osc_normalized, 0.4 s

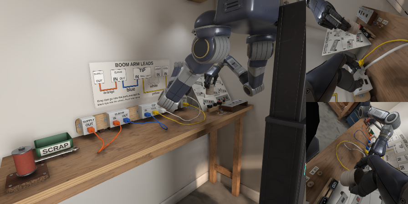R 430 -310 1074, 24 0 -97, 2 100 0, 47, tips 15 14 124, 23 76 125, 6 76 125, -10 42 56, -22 41 51. L 516 -120 1034, 46 2 -89, -2 100 1, 25, tips 15 -25 124, 24 -65 126, 6 -66 125, -10 -43 56, -22 -42 51. Base. Camera -287 755 1250, 78 -59 -21, -61 -79 -6

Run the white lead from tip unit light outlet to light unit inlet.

[-0.023, -0.042, -0.001, 0.000, 0.000, 0.000, 0.33, -0.008, 0.003, -0.001, 0.000, 0.000, 0.000, 0.000, 0.000, 0.000, 0.000, 0.000, 0.000, 0.000, 0.000, 0.000, 0.017, -0.056, -0.015, 0.000, -0.003, -0.027, 0.79, 0.000, 0.030, 0.007, 0.001, -0.018, 0.002, 0.002, -0.018, 0.005, 0.000, 0.000, 0.000, 0.000, 0.000, 0.000, 0.000, 0.000, 0.000]
